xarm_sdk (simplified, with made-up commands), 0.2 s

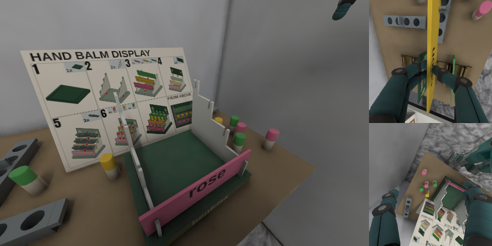R 268 -400 344, 1 0 -100, -54 84 0, 126, tips 0 -75 146, 12 74 147, -12 74 147. L 382 367 204, 32 0 -95, -95 0 -32, 0, tips 0 10 144, 12 -7 146, -12 -7 146. Base. Head -30 33. Camera 185 -44 292, 73 -42 -55, -50 -87 0
right.set_servo_cartesian([267.9, -399.5, 343.8, -179.9, 0.6, -147.0])
right.set_gripper_position(850)
right.move_thumb(0.0, -74.9, 145.6)
right.move_index(11.5, 73.6, 146.7)
right.move_middle(-11.5, 73.6, 146.7)
left.set_servo_cartesian([381.8, 366.9, 204.4, -161.5, 0.1, -90.1])
left.set_gripper_position(0)
left.move_thumb(0.0, 10.1, 144.4)
left.move_index(11.5, -7.3, 145.6)
left.move_middle(-11.5, -6.8, 145.9)
base.move(0.0, 0.0, 0.0)
head.move(-29.9, 33.2)

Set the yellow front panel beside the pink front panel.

right.set_servo_cartesian([268.0, -399.6, 343.9, -179.9, 0.6, -147.0])
left.set_servo_cartesian([375.7, 303.8, 213.8, -163.9, 0.0, -89.6])
left.move_thumb(0.0, -12.6, 131.7)
left.move_index(11.5, 9.3, 137.7)
left.move_middle(-11.5, 10.7, 137.1)
base.move(-0.1, 0.0, 0.0)
